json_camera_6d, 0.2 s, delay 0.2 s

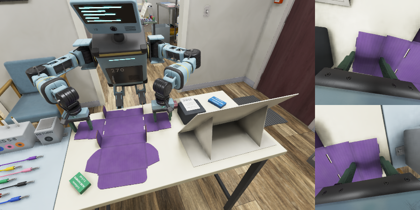R -392 125 823, 4 78 62, -99 13 -9, 71. L 28 77 866, 2 78 63, -99 11 -10, 71. Base. Camera 618, -2 -78 -62
{"right": {"position": [-0.392, 0.125, 0.823], "rotation": [0.152, 0.611, -0.777, -0.988, 0.126, -0.095], "gripper": 0.071}, "left": {"position": [0.028, 0.077, 0.866], "rotation": [0.147, 0.620, -0.771, -0.989, 0.110, -0.100], "gripper": 0.071}, "base": [0.000, 0.000, 0.000]}

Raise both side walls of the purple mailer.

{"right": {"position": [-0.383, 0.104, 0.809], "rotation": [0.154, 0.606, -0.780, -0.988, 0.119, -0.103], "gripper": 0.070}, "left": {"position": [0.018, 0.059, 0.851], "rotation": [0.145, 0.617, -0.774, -0.989, 0.116, -0.093], "gripper": 0.070}, "base": [0.000, 0.000, 0.000]}
